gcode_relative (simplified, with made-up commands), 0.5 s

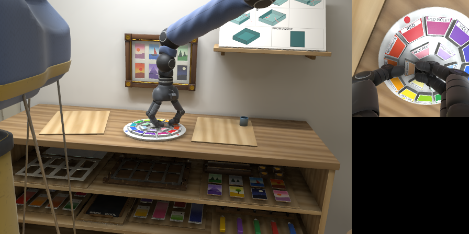R 648 -362 822, 2 -1 -100, -49 87 -2, 23, tips 0 -24 159, 15 21 160, -15 21 160. Base. Camera -689 -570 1263, 95 12 -29, 13 -99 3

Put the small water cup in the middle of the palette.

G91 G1 X0.0 Y-1.1 Z9.2 A0.0 B0.0 C0.0 S34.7
M100 (thumb) 0.0 -6.8 0.9
M100 (index) 0.0 7.4 0.6
M100 (middle) 0.0 7.9 0.2
